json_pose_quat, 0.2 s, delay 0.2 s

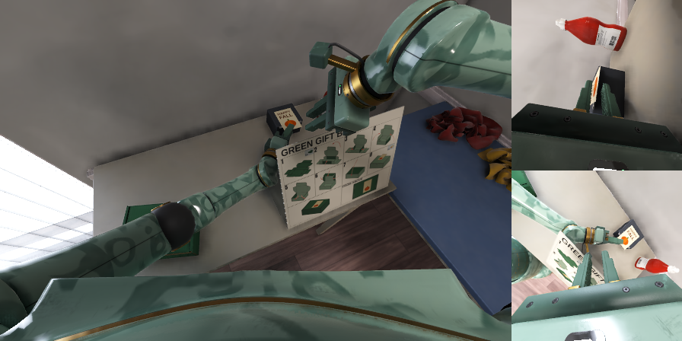R 444 -128 281, 35 31 -88, 94 -14 32, 20. L 608 -131 66, 88 -48 -3, -3 2 -100, 18. Base. Camera 150 -2 583, 50 -1 -87, -2 -100 0
{"right": {"position": [0.444, -0.128, 0.281], "rotation": [0.003, 0.716, 0.655, 0.242], "gripper": 0.020}, "left": {"position": [0.608, -0.131, 0.066], "rotation": [0.354, -0.365, 0.618, -0.599], "gripper": 0.018}, "base": [0.000, 0.000, 0.000]}

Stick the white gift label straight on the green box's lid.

{"left": {"position": [0.613, -0.133, 0.066], "rotation": [0.356, -0.363, 0.619, -0.598]}}
